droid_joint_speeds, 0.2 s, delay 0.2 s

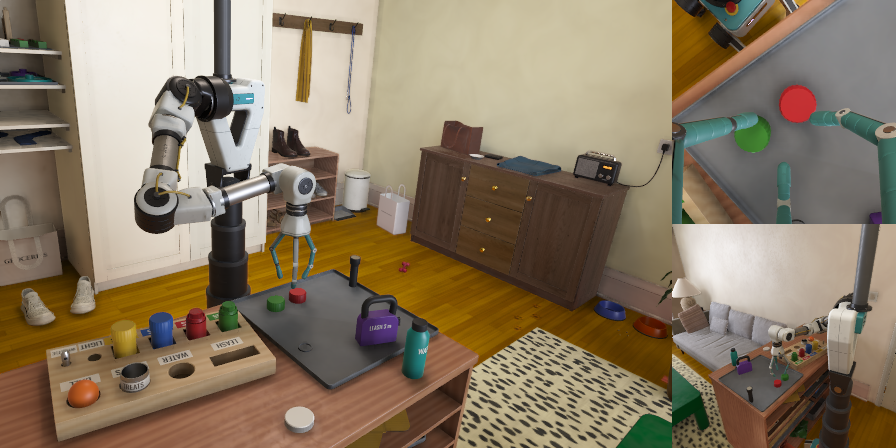R joints 43 40 -69 128 55 -101 61, 413 -109 86, 0 0 -100, 96 28 0, 65, tips 0 -39 199, 34 19 200, -34 19 199. Torso joints 441. Base. Camera 1262 -1061 738, -56 75 -35, 78 62 8

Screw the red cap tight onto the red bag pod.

[-0.04, 0.01, -0.03, -0.04, -0.07, 0.06, -0.04, 0.63, 0.000, 0.000, 0.000, 0.000, 0.000, 0.000, 0.000, 0.000, 0.000, 0.000, 0.000, 0.000, 0.00]
